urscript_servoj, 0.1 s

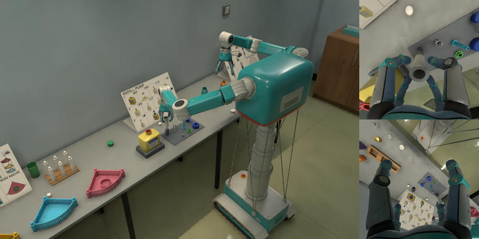R joints 92 8 -47 87 87 -115 6, 349 64 421, 0 0 -100, 0 100 0, 126, tips 0 -73 123, 72 0 123, 0 72 123, -72 0 123. L joints 39 63 -42 82 -108 84 -49, 474 459 143, 0 1 -100, 35 -94 -1, 49, tips 0 31 123, 31 0 123, 0 -31 123, -31 0 123. Torso joints 523. Base. Camera -946 1393 1396, 65 -48 -60, -61 -79 -3
servoj([1.5989, 0.1361, -0.8283, 1.5256, 1.5184, -2.0120, 0.1016]) # right
rq_move(0) # right
set_thumb([0.000, -0.073, 0.123]) # right
set_index([0.072, 0.000, 0.123]) # right
set_middle([0.000, 0.072, 0.123]) # right
set_ring([-0.072, 0.000, 0.123]) # right
servoj([0.6722, 1.0985, -0.7332, 1.4308, -1.8892, 1.4652, -0.8522]) # left
rq_move(157) # left
set_thumb([0.000, 0.031, 0.123]) # left
set_index([0.031, 0.000, 0.123]) # left
set_middle([0.000, -0.031, 0.123]) # left
set_ring([-0.031, 0.000, 0.123]) # left
set_torso([0.523])
set_base([0.000, 0.000, 0.0000])

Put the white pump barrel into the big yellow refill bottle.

servoj([0.6716, 1.0988, -0.7331, 1.4331, -1.8897, 1.4649, -0.8503]) # left
rq_move(167) # left
set_thumb([0.000, 0.027, 0.123]) # left
set_index([0.026, 0.000, 0.123]) # left
set_middle([0.000, -0.027, 0.123]) # left
set_ring([-0.027, 0.000, 0.123]) # left
